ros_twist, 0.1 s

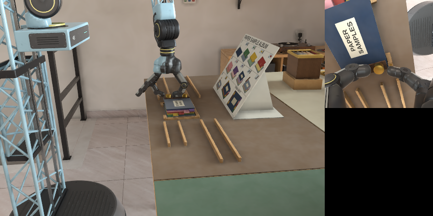R 546 -52 42, 0 0 -100, -96 27 0, 33, tips 0 -29 158, 30 125 156, 0 27 160, -30 125 157. Camera 526 -1330 448, -1 94 -34, 100 -1 -3

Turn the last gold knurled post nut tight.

twist: {linear: {x: 0.004, y: -0.007, z: 0.007}, angular: {x: 0.00, y: 0.04, z: 2.02}}
gripper: {position: 0.033}
thumb: {thumb_x: 0.000, thumb_y: 0.000, thumb_z: 0.000}
index: {index_x: 0.000, index_y: 0.000, index_z: 0.000}
middle: {middle_x: 0.000, middle_y: 0.000, middle_z: 0.000}
ring: {ring_x: 0.000, ring_y: 0.000, ring_z: 0.000}
